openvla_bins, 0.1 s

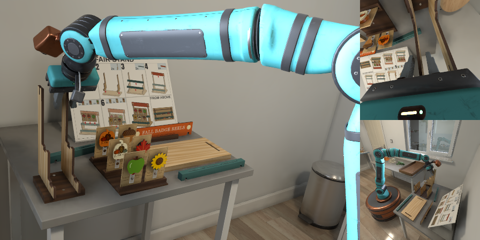R -295 -43 918, -42 57 70, -82 9 -57, 30. Camera 518, 13 -93 -33

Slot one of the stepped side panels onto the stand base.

128 128 127 128 128 128 69
